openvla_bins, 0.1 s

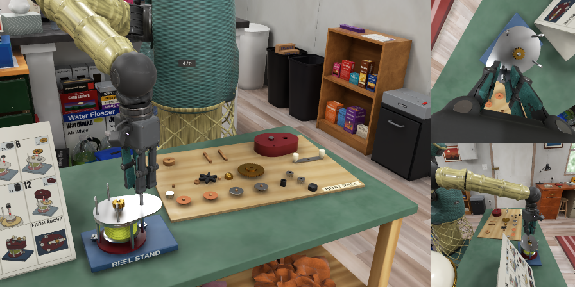R -160 77 943, -2 91 42, -77 -28 58, 21. Camera 631, 2 -91 -42

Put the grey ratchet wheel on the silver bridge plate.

128 129 129 128 128 128 30
